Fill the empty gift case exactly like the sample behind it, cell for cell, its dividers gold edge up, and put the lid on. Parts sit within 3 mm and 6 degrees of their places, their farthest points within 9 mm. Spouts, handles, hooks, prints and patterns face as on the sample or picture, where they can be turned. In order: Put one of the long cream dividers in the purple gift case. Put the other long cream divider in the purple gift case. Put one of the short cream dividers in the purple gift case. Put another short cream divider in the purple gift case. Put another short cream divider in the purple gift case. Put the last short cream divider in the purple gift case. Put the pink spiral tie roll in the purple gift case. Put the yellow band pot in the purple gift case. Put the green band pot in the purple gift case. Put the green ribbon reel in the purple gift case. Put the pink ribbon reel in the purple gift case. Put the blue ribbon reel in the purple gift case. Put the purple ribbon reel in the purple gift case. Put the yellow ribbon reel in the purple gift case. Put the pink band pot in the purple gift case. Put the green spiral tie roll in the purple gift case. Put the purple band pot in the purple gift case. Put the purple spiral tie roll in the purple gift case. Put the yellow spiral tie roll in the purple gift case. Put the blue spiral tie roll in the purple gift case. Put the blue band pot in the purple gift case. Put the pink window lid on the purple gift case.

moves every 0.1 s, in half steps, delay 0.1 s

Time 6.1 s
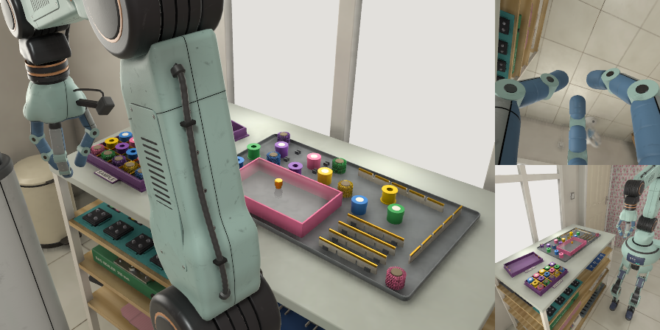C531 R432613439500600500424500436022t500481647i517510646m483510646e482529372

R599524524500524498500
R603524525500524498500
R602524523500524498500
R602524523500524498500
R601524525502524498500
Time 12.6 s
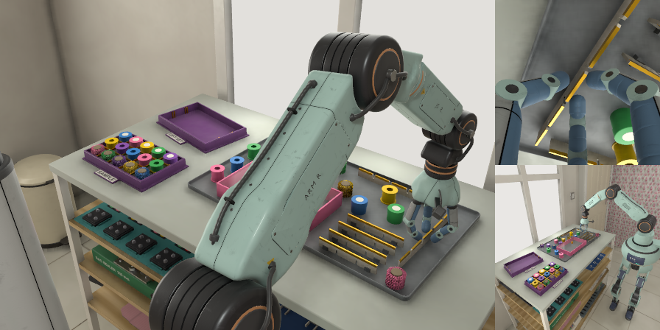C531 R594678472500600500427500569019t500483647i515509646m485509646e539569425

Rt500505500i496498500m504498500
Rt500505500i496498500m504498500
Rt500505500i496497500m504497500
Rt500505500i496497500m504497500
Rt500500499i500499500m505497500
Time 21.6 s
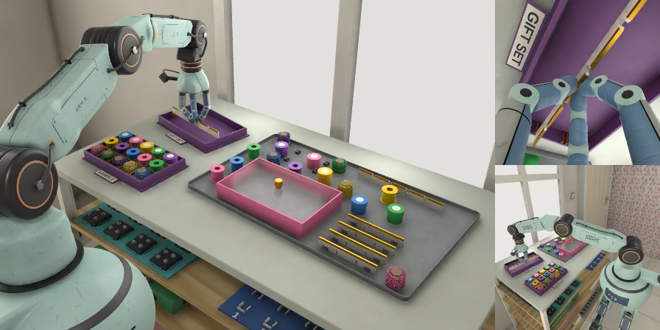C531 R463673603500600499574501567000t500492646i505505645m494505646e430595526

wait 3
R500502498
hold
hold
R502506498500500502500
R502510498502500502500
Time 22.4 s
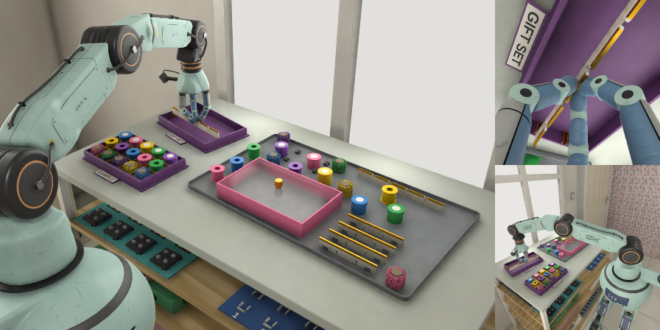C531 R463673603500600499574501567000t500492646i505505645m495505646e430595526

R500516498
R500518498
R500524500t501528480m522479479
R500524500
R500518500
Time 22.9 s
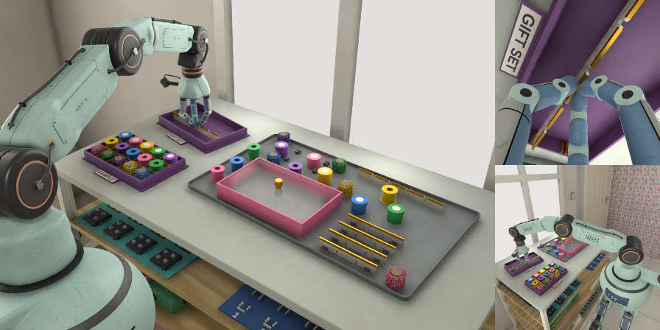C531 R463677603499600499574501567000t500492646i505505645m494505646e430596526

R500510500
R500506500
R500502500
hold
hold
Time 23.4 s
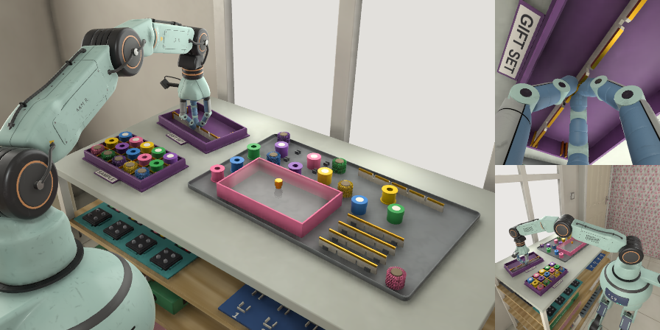C531 R463678603499600499574501567000t500492646i505505645m494505646e430596526

hold
R498502498
R493502492
R490502488
R487502485
R485502484
R484502482
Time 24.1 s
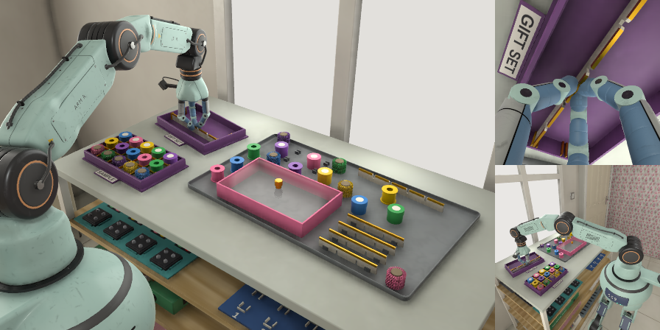C531 R461678601499600500574501567000t500493646i505505645m494505646e429592525

R484502482
R485502482
R487502487
R490502492
R493502494
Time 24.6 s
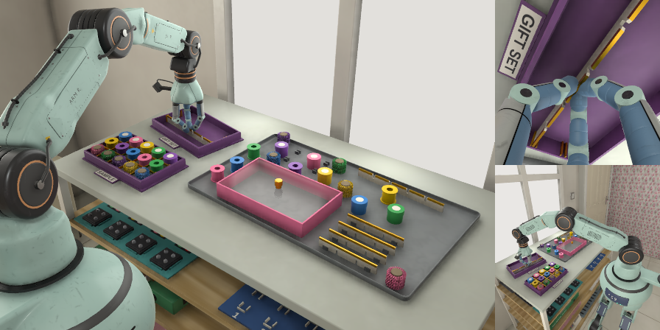C531 R458678597499600500574501567000t500493646i504506645m494505646e426585523

hold
hold
hold
hold
Rt500515491i485490489m512489491
Rt500501500i499500500m501500500
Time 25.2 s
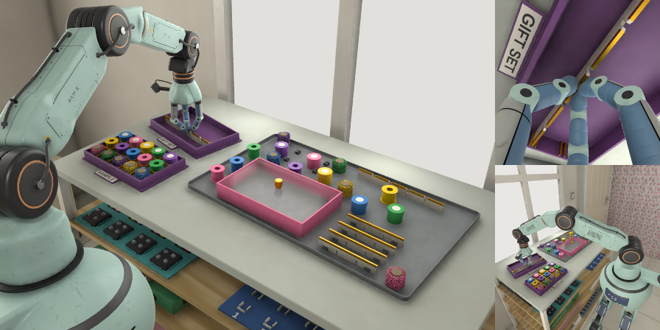C531 R457678596499600499574501567000t500492646i505506645m494505646e426584522

Rt500498500i502501500m498501500
Rt500496500i503502500m497502500
Rt500491499i508503500m492504499
Rt500490500i509502501m492503500
Rt500494500
Ri504501501
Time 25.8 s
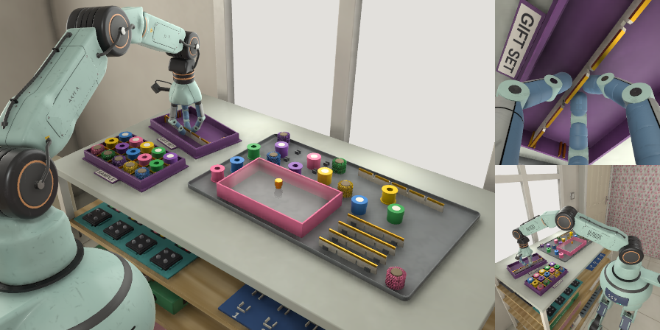C531 R457678596499600499574501567016t500483646i512509646m487509646e426584523

R500496500
R500486500i501500500
R505474497i501500500
R516462493
R536460485502500498500
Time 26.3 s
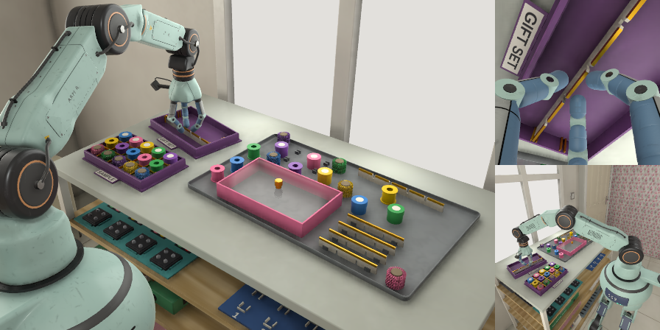C531 R457675596499600499574501567022t500481646i516509646m484510646e426583522

R561468473503500497500
R578482462503498497500
R589490458503498497500
R592498457503498497500
R592500457503498495500
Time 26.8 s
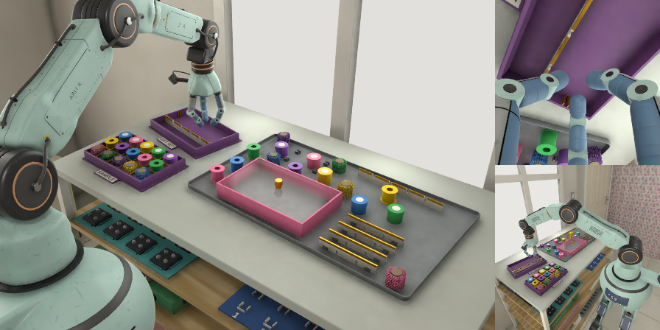C531 R474668588501600502574498568022t500481646i516510646m484510646e433577516

R590500456503498495500
R592500457503498495500
R592500457503500497500
R592500457503500497500
R594500457503498495500
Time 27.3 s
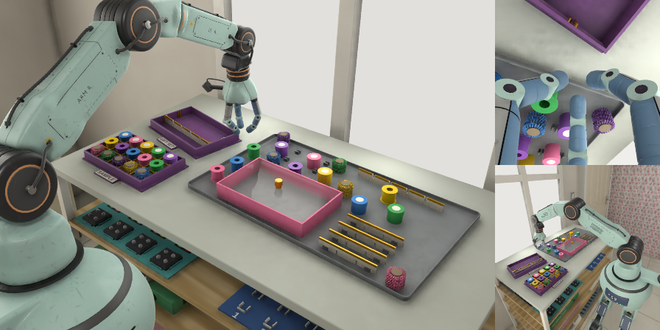C531 R500668576505600505572493569022t500481646i516510646m484510646e445577510

R592502457503498495500
R592500457503498495500
R590500456503498495500
R589500458505498495500
R589500458
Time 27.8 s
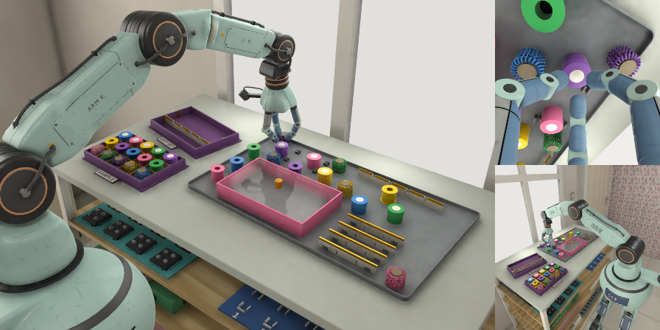C531 R525668565508599508571488570022t500481646i516510646m484510647e458583504

R581500461503500497500
R567502468503498497500
R550500476503498497500
R534500485
R518500492
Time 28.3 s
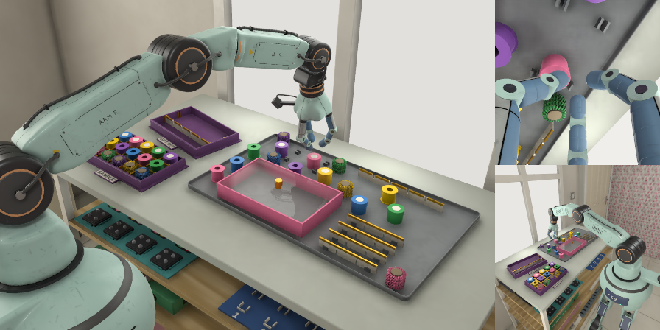C531 R545668555511599512569484570022t500481646i516510646m484510647e469593498

hold
hold
hold
hold
B499500500
B493500500
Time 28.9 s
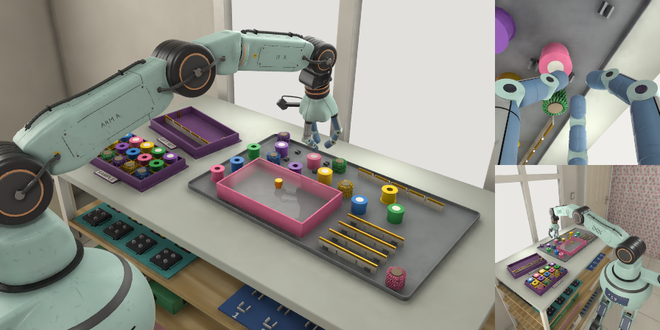C531 R547668554511599512569484570022t500481646i516510646m484510647e471595497

B482499500
R505500497 B469499500
B458498500
B449498501
B442497501
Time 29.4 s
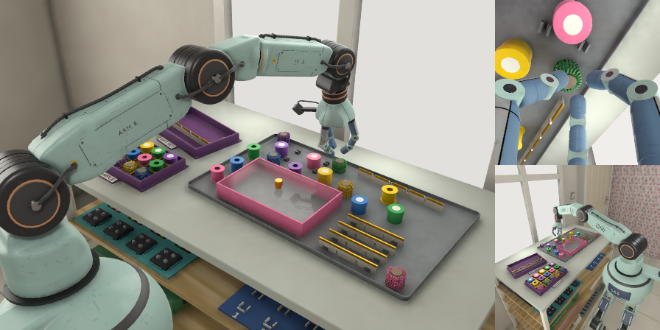C531 R561668543511599512569484570022t500481646i516510646m484510647e485595485

B439497501
B437497500
B440498500
B445498501
B451498501
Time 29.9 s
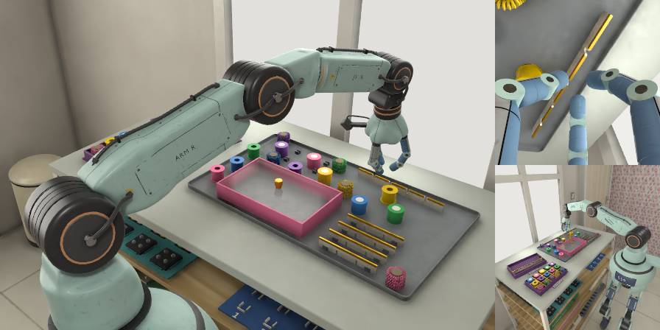C531 R587668522511599512569484570022t500481646i516510646m484510647e510595465

B460498500
B472499500
B484499500
hold
hold
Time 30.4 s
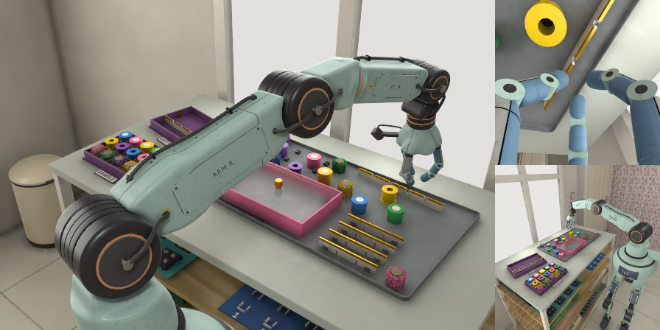C531 R598668513511599512569484570022t500481646i516510646m484510647e521595456

hold
hold
hold
hold
hold
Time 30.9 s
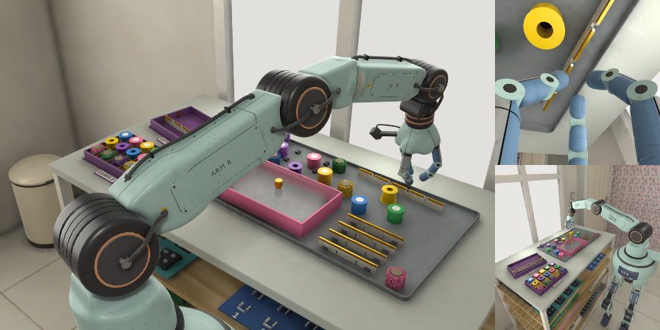C531 R597668514511599512569484570022t500481646i516510646m484510647e521595456

R500504498
R503510497
R503520495
R503530495
R501534496
R500532498
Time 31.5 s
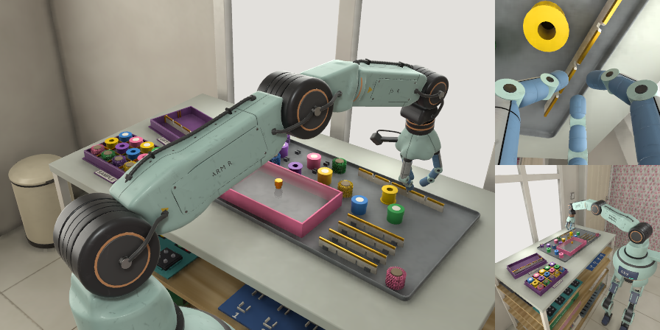C531 R598672513511599512569484570022t500481646i516510646m484510647e521596456

R500524498
R500514500
R500506500
R500502500
hold
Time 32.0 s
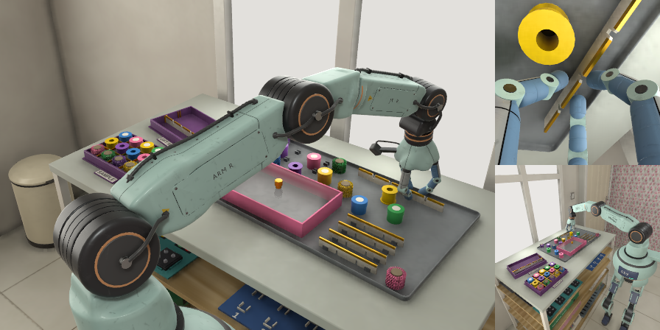C531 R598678512511599512569484570022t500481646i516510646m484510647e522598456

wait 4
R498498502
hold
R500500500
hold
Rt500504500i496498500m504497500
hold
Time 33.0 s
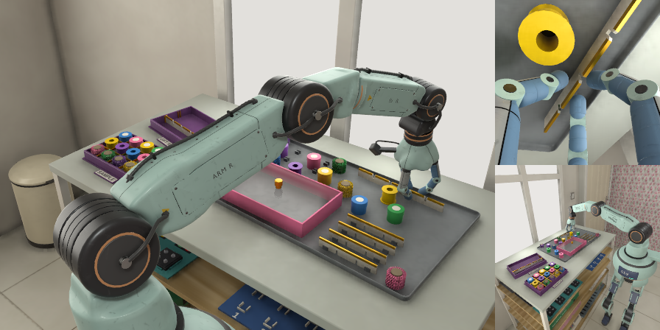C531 R598678512511599512569484570022t500481646i516510646m484510647e522598456

Rt500504500i496497500m504497500
Rt500504500i496497500m504497500
Rt500504500i496497500m504497500
Rt500504500i496498500m505497500
Rt500504500i495497500m505498500
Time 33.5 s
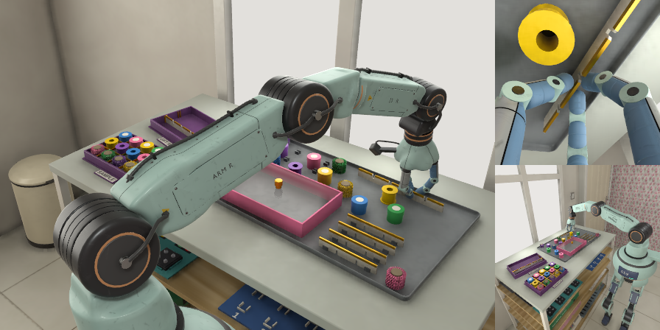C531 R598678512511599512569484570009t500487646i511506647m490506647e522598456

Rt500499500i495497500m501500500
Ri495497499m500500499
Rt500504498i496497497m505496497
R500500500
R500494500m505497498
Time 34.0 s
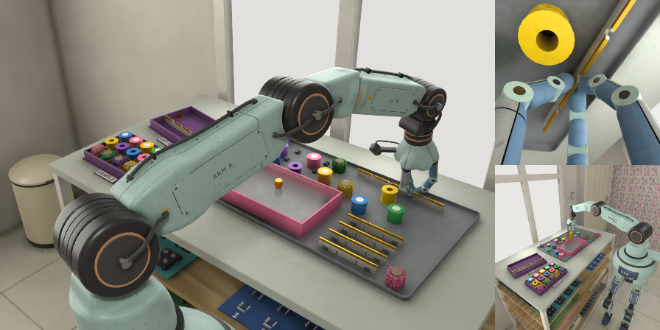C531 R598678512511599512569484570003t500487647i506504647m492505647e522598456

R500488500
R500486500i497498498
R500484500
R500480500
R500480500
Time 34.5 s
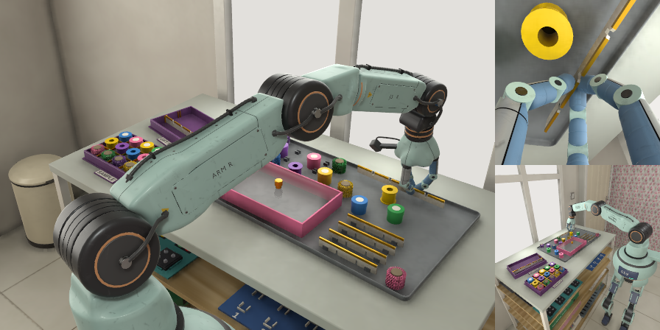C531 R598675512511599512569484570002t500488647i507504647m493504647e521597456

hold
hold
R500500500
hold
Rt500506498i494497497m507496496
Rt500514493i484491489m517490488
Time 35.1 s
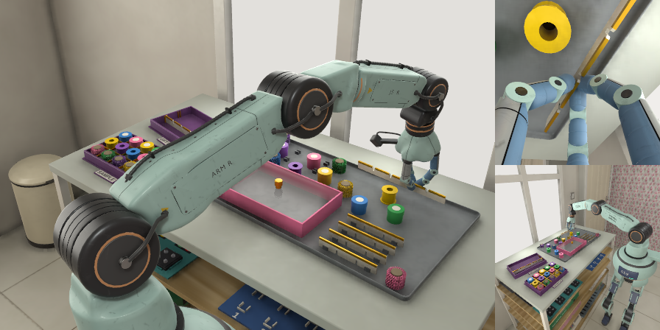C531 R598672512511599512569484570002t500489647i507504647m493504647e521595456

R500498500t500522487i474485479m526484478
R500490500t500525483i471482473m530482473
R500480502
R490474506
R477476513498502502500
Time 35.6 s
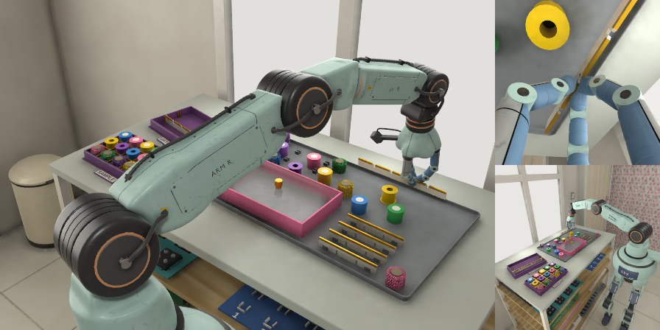C531 R598669513511599512569484570000t500491646i505504646m495504646e521595456

R451482526497504503500
R430490538495504503500
R416494545495504505500
R409498549495504505500
R404500552495506505500
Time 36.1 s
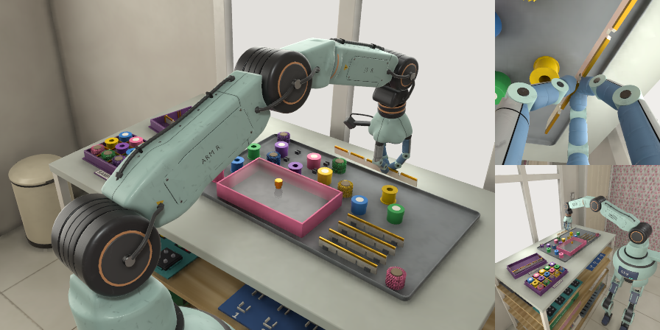C531 R578666523508599508572489568000t500491646i505504646m495504646e510584462

R403500550494506507500
R403500550494504507500
R407500551496504507500
R407500551496506507500
R410500547494506507500
